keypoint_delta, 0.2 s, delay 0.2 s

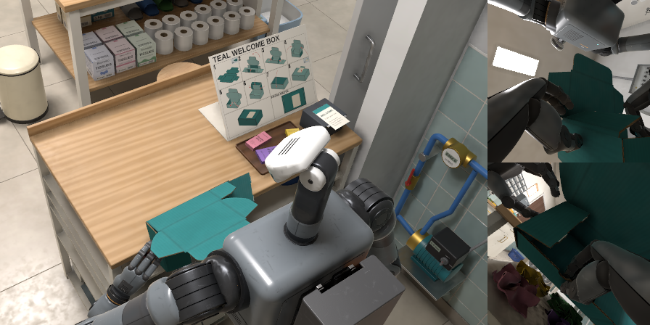R 18 1379 933, -51 60 62, -52 -79 33, 0, tips 17 40 123, 24 55 124, 6 52 124, -13 48 120. L -104 1302 850, 50 -21 84, -22 90 36, 46, tips 16 -16 124, 26 -78 124, 6 -79 125, -15 -79 121. Base. Camera 1357, 8 73 68, 99 -10 0

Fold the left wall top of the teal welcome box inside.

R498499502500501500500502500t506537479i498480490m500490495r500497499 L514486493474523509513530507t501502500i500500501m500501500r500502500
